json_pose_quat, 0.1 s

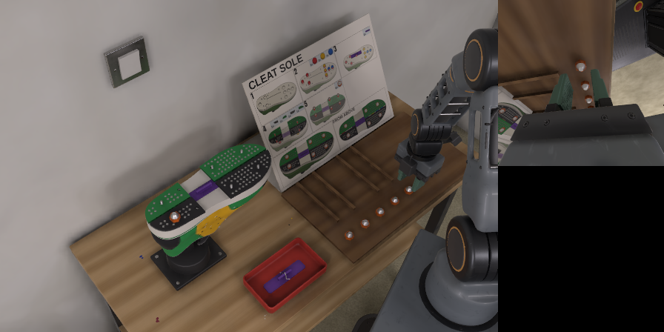R 250 -282 63, 0 1 -100, -94 35 0, 33. Camera 141 633 1118, 34 -54 -77, -85 -52 -1
{"arm": {"position": [0.250, -0.282, 0.063], "rotation": [0.004, -0.569, 0.822, 0.001], "gripper": 0.033}}

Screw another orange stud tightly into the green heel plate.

{"arm": {"position": [0.248, -0.286, 0.060], "rotation": [0.000, -0.579, 0.816, -0.002]}}
